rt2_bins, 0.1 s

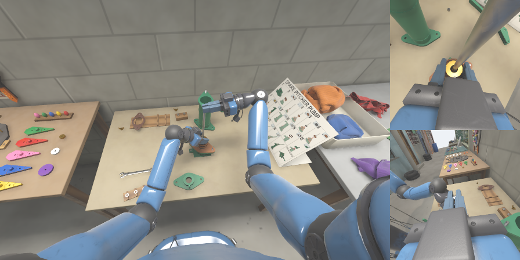R 589 -107 327, 1 99 -16, 100 -1 0, 7. L 589 -106 118, 36 -61 -70, -87 -50 0, 41. Base. Camera 105 -9 786, 63 -7 -78, -11 -99 0

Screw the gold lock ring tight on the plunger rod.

0 128 128 128 128 128 128 255 128 128 128 128 128 94 158 128 128 128
